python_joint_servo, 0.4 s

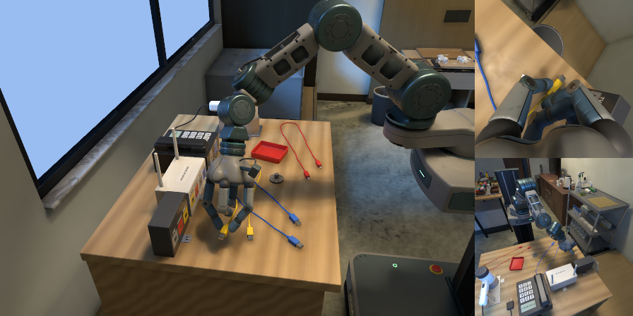R joints -13 2 46 90 -35 30 37, 642 299 57, 3 51 -86, 100 -7 0, 11, tips 0 -15 159, -16 0 127, 0 14 157, 23 0 96. Torso joints 565. Camera 493 912 638, 16 -83 -54, -99 -17 -3
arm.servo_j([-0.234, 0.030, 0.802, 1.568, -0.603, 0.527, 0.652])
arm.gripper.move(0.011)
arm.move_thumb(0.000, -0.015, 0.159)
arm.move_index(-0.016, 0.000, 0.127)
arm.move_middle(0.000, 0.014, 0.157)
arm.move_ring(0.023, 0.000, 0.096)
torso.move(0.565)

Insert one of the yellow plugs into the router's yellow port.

arm.servo_j([-0.263, 0.069, 0.671, 1.781, -0.493, 0.354, 0.818])
arm.gripper.move(0.000)
arm.move_thumb(0.000, -0.010, 0.157)
arm.move_index(-0.019, 0.000, 0.123)
arm.move_middle(0.001, 0.005, 0.152)
arm.move_ring(0.024, 0.000, 0.098)
